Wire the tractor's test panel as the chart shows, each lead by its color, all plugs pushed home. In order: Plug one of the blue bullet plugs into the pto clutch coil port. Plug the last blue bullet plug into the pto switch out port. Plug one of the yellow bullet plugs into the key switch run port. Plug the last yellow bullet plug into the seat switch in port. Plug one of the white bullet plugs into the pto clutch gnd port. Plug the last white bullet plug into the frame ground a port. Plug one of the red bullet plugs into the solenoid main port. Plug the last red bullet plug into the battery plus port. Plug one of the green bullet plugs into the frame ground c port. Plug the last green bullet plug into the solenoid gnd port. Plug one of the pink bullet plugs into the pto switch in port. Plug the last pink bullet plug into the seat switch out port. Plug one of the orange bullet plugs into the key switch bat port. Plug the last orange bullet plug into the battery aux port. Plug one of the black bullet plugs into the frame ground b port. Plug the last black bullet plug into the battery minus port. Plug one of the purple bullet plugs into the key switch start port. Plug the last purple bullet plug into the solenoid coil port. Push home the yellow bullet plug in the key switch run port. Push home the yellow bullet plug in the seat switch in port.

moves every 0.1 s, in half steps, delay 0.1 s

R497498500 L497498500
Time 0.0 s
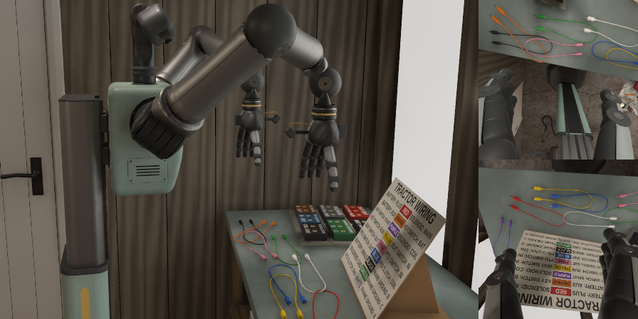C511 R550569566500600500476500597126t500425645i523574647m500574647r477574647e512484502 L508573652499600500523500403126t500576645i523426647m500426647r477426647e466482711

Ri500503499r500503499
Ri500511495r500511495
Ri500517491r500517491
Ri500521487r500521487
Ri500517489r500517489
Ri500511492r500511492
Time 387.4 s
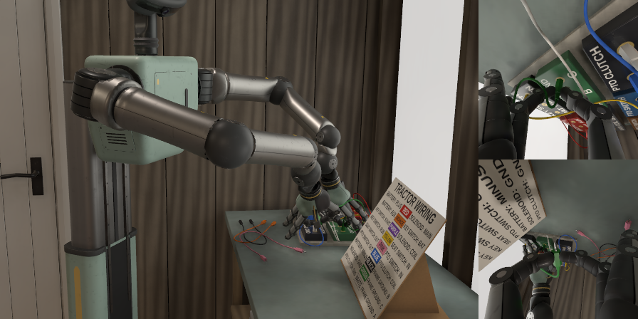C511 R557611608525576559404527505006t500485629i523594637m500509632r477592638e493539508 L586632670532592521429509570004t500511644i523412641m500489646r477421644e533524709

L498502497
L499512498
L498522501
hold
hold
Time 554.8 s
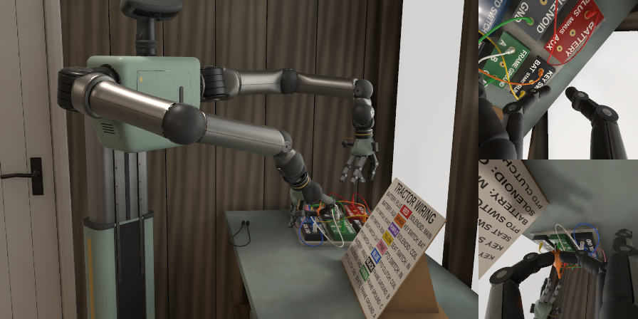C511 R560611627544577547412527538005t500486628i523589640m500509631r477586641e465535555 L613601706512599504579488560021t500520645i523397629m500481647r477398629e542517738

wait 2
L495498496500502500500
L486496483498512504500
L476494466495526506500
L467494452493540507500
L462494446491552508500
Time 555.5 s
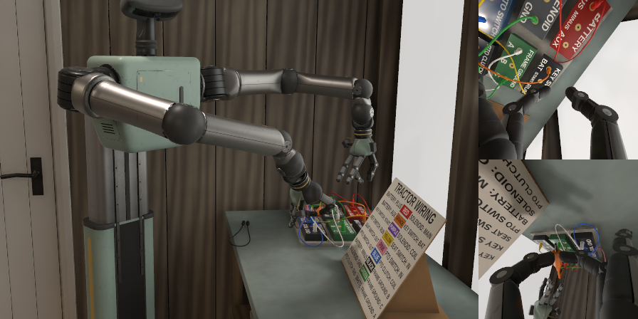C511 R560611627544577547412527538005t500486628i523589640m500509631r477586641e465535555 L609601700508600499589493544021t500520645i523397629m500481647r477398629e542517738

L464492445488558511500
L465492446487562509500
L467494450485562506500
L468496454482562505500
L469494456479562505500
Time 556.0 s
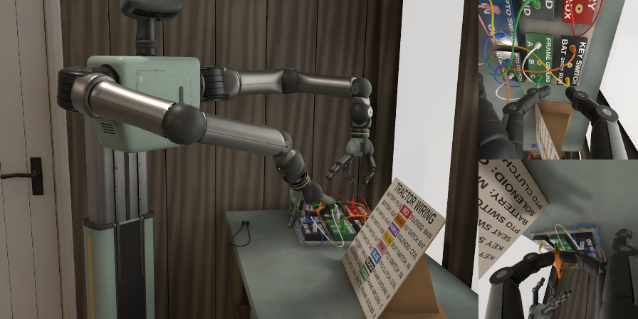C511 R560611627544577547412527538005t500486628i523589640m500509631r477586641e465535555 L600600685496599485599502488021t500520645i523397629m500481647r477398629e543517736

L469494456477564502500
L472494456477564499500
L472494456476562497500
L472494456472562495500
L470496457471562493500
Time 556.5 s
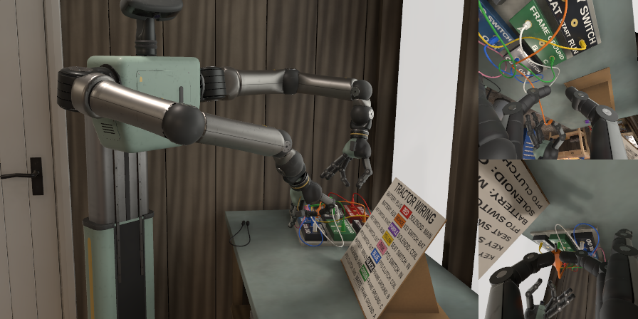C511 R560611627544577547412527538005t500486628i523589640m500509631r477586641e465535555 L593599673483594469575492435021t500520645i523397629m500481647r477398629e544517735

L471496459470560492500
L471494459469558490500e505494489
L470494457466556487500
L471494455465556485500
L469498456465556485500
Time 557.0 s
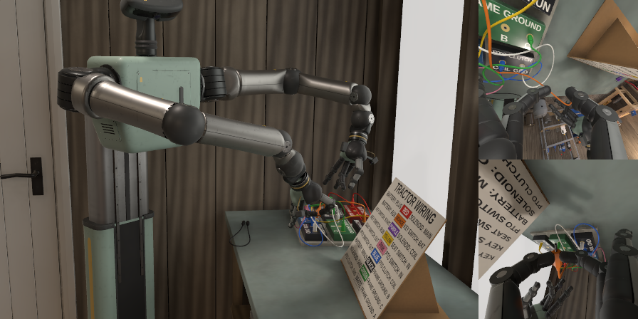C511 R560611627544577547412527538005t500486628i523589640m500509631r477586641e465535555 L585598661471585455529464412021t500520645i523397629m500481647r477398629e545517734

L471496455464554484500
L470496453463550482500
L466494451462548480500
L462496449459546480500
L457500449459544480500
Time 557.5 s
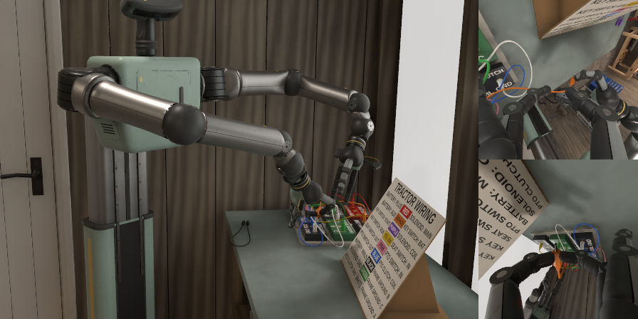C511 R560611627544577547412527538005t500486628i523589640m500509631r477586641e465535555 L577597647460573444480433428021t500520645i523397629m500481647r477398629e546518732

L448510453464540479500
L440520459466534480500
L441524475479518488500
L452524490
L473514499498500501500
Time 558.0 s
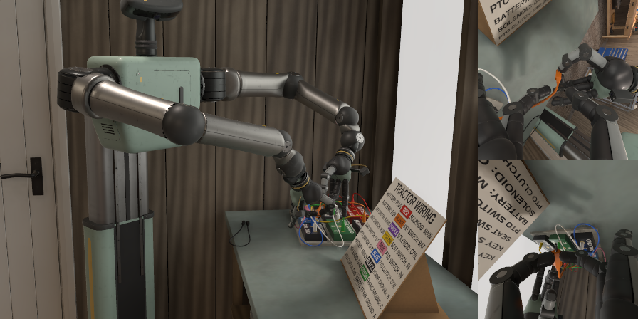C511 R560611627544577547412527538005t500486628i523589640m500509631r477586641e465535555 L562603638455564438456423453021t500520645i523397629m500481647r477398629e545521734

L488504501
hold
hold
L497504492499502496500
L494510485497506492500
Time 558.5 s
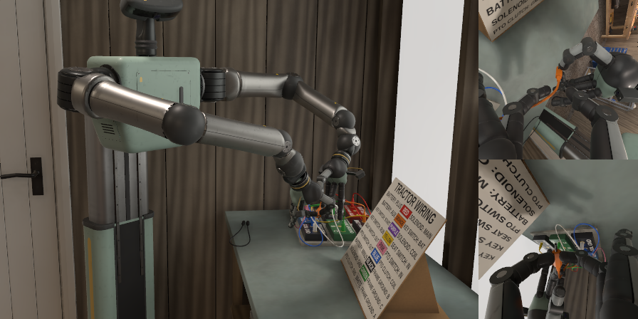C511 R560611627544577547412527538005t500486628i523589640m500509631r477586641e465535555 L562604638454564438455423454021t500520645i523397629m500481647r477398629e545521734

L491518477496508491500
L491522472495510489500
L492518474497506492500
L493510483
L495502493
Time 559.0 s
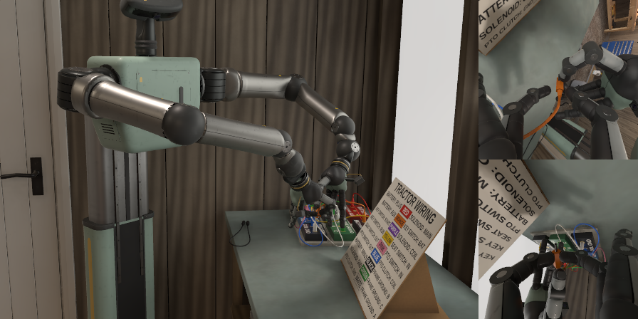C511 R560611626544577547412527538005t500486628i523589640m500509631r477586641e465535555 L561609632455565439448425459021t500520645i523397629m500481647r477398629e548523729

hold
hold
L497498500
Lt500498500m500502500
Lt500494500m500505500
Lm500505500
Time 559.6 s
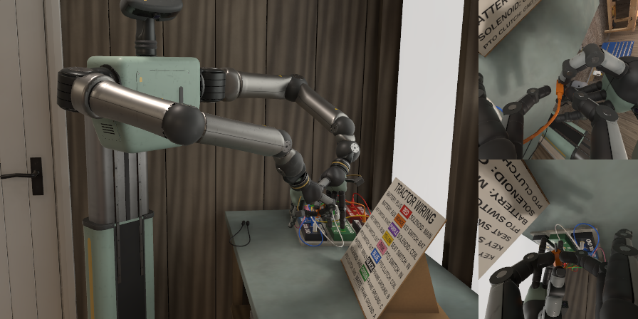C511 R560611627544577547412527538005t500486628i523589640m500509631r477586641e465535555 L561609631455565439448425459020t500519645i523397629m500482647r477398629e548523729

Lt500494500m500505500
Lt500499500m500506500
Lm500506500
Lm500506500
Lt500492497i500501501m500508496r500501501
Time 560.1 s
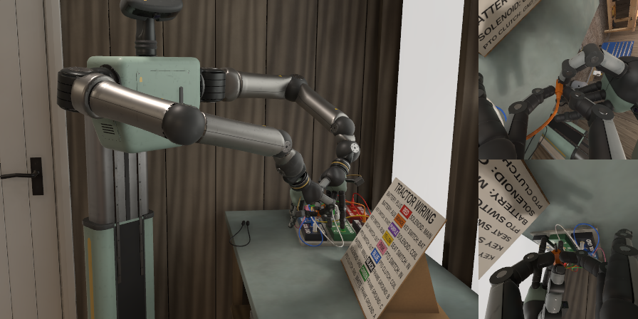C511 R560611627544577547412527538005t500486628i523589640m500509631r477586641e465535555 L561609632455565439448425459009t500516646i523397629m500489647r477398629e548523729

L496496501t500481492i500503503m500523487r500505504
Lt500472485i500506505m500535476r500506505
Lt500471483i500506505m500538472r500506505
Li500506505m500539472r500506505
Lt500472484i500506505r500506505
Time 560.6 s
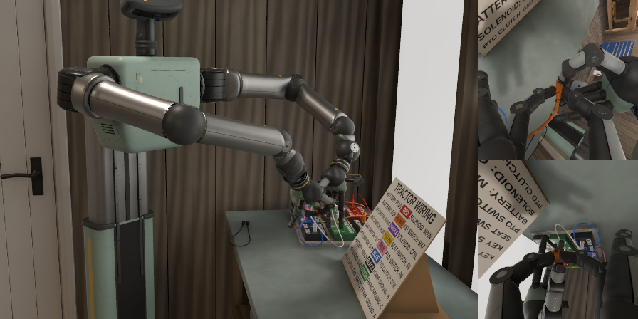C511 R560611627544577547412527538005t500486629i523589640m500509631r477586641e466535555 L561609632455565439448425459004t500512644i523404634m500491646r477404635e548523729

Li500507505r500507505
Li500507504r500506504
Li500507504
Li500507504r500504502
Lt500473485i500507504r500504502
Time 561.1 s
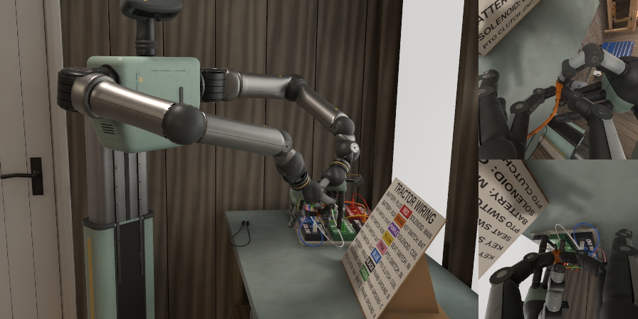C511 R560611627544577547412527538005t500486628i523589640m500509631r477586641e466535555 L561609631455565439448425459004t500512644i523413640m500491646r477412640e548523729

Li500507504r500504502
Li500505503r500505502
hold
Ri500504497m500497499 Lr500505502
Rt500501500i500501499m500499500
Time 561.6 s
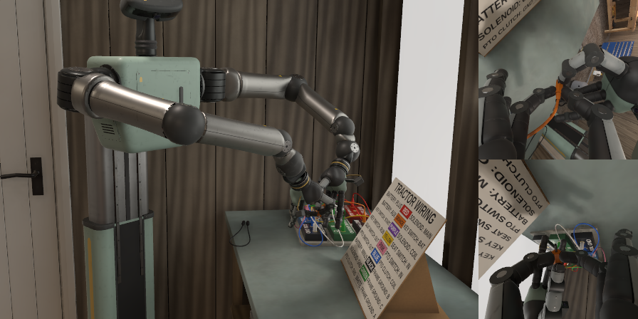C511 R560611627544577547412527538005t500486629i523588641m500509631r477586641e466535555 L560609632455565439448425459004t500512644i523421645m500491646r477420644e548523729

Rt500499500i500501500m500501500
hold
Rt500498500m500501500
Rm500502500 L497498500
Rt500496500m500503500
Rt500494500i500504497m500508500r500506497
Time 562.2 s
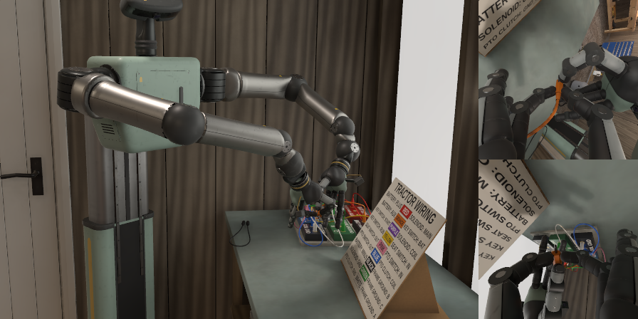C511 R560611627544577547412527538010t500484629i523589640m500511631r477586641e465535555 L561609632455565439448425459004t500512644i523421645m500491646r477421644e548523729

Ri500509494m500508499r500509494
Rt500497500i500510492r500510493
Ri500509493r500510493
Ri500506495m500501500r500508494
R495496496i500504497
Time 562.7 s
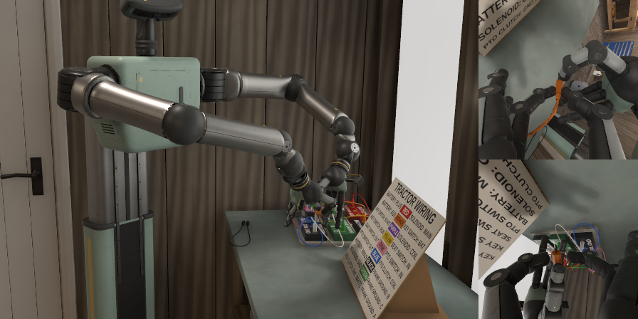C511 R560611627544577547412527538022t500479628i523601631m500519630r477600632e465535555 L561609632455565439448425459004t500512644i523421645m500491646r477421644e548523729

R483490475r500503498
R470482450
R454468427497500502500i500501499r500501499e464470442
R442452416492502503500e456452433 L497496502
R436440418488504504500e454442437 L508492521507492503500
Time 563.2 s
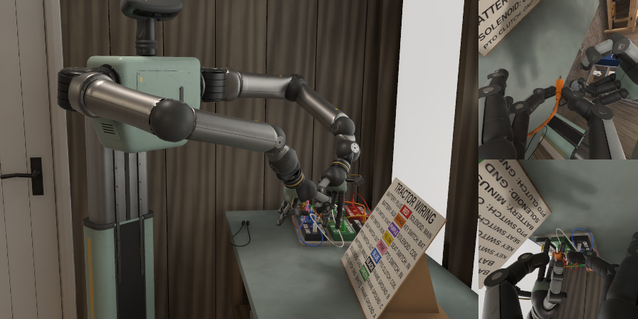C511 R549603610544579543412528538022t500479629i523602629m500519630r477602629e457529542 L561609632455565439448425458004t500512644i523421645m500491646r477421644e548523729

R433436428483506504500e456440448 L521486544514484510500
R430440432482508505500e455438453 L533478562519472516500
R428452428480508507500 L539476573525462519500
R425464423476508507500 L539476573529456521500
R421476418474510508500 L536478570529454524500
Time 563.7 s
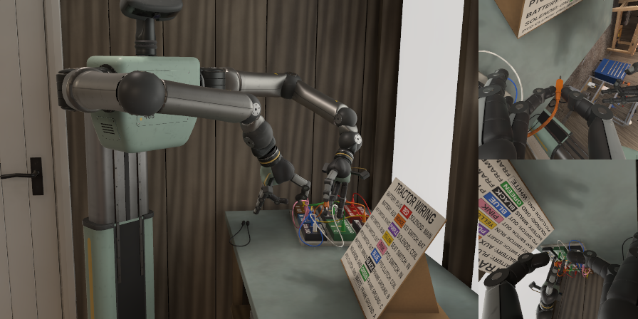C511 R532591592543587526413531539022t500479629i523603629m500519630r477602629e443513529 L570604648462571440474430433004t500512644i523421645m500491646r477421644e542521737

R420488417474510508500 L534480566529452524500
R421494418476510507500 L535482564529450524500
R421498421476510507500e457466481 L532486560527450525500
R420498420474510508500e456464482 L532488560526448523500
R421498418476510507500e454474483 L532492560525446522500
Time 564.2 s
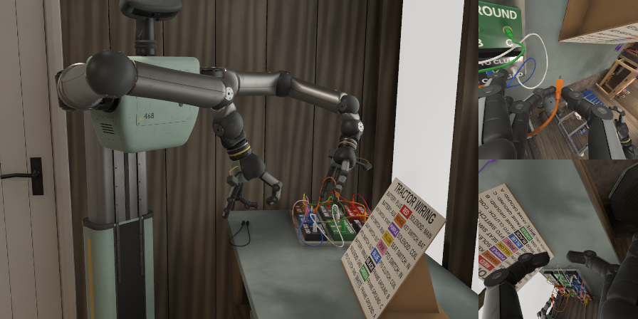C511 R511589569539592501415535540022t500479629i523603629m500519630r477602629e429504522 L580601665473579444525450417004t500512644i523421645m500491646r477421644e538520743

R420500417479510508500e449480482 L531494562523444523500
R418498418480508507500 L528496558522444521500
R421498421482506505500 L530498557522442521500
R437500437488504504500 L530500557519442521500
R458500456492504503500 L530500560518442519500
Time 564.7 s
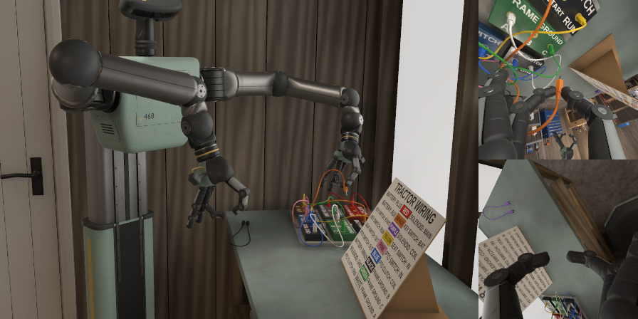C511 R491589548534593484416538539022t500479629i523603629m500519630r477602629e412501516 L590600682485585450574476437004t500512644i523421645m500491646r477421644e534520747

R480500478 L531502562515440519500
L533502562514440517500
L535502564513440518500
L535500564511440516500
R496498501 L533500565510442515500
